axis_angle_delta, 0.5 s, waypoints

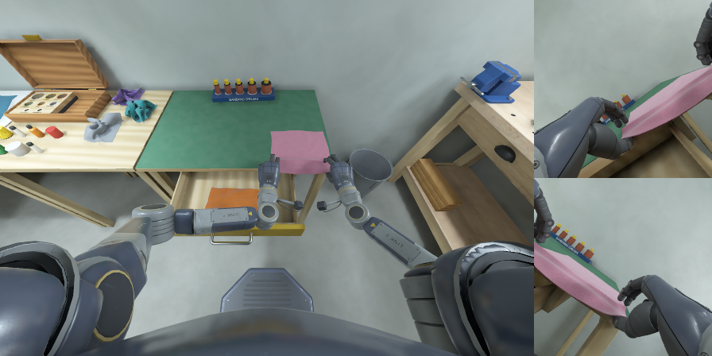R 535 -245 826, 73 7 -68, 68 6 73, 26, tips 17 35 125, 24 76 125, 6 76 126, -10 40 66, -21 39 60. L 536 -30 827, 73 -6 -68, -68 5 -73, 25, tips 17 -35 125, 24 -75 125, 7 -76 125, -10 -40 66, -21 -39 60. Base. Head 0 56. Camera 104 -1 1400, 56 0 -83, 0 -100 0

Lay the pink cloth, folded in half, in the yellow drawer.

right position: 0.0 0.0 0.8; rotation: -0.50 -0.57 0.65 0.1; gripper: 1.6; thumb: -0.2 0.4 0.0; index: 0.0 -0.5 0.0; middle: 0.1 -0.7 0.0; ring: 0.0 0.0 0.0; little: 0.0 0.0 0.0
left position: 0.0 0.0 0.7; rotation: -0.01 -1.00 -0.04 0.2; gripper: 1.6; thumb: -0.2 -0.4 0.0; index: 0.0 0.5 0.0; middle: 0.0 0.5 0.0; ring: 0.0 0.0 0.0; little: 0.0 -0.1 0.0
base: 0.0 0.0 0.0
head: 0.1 0.0
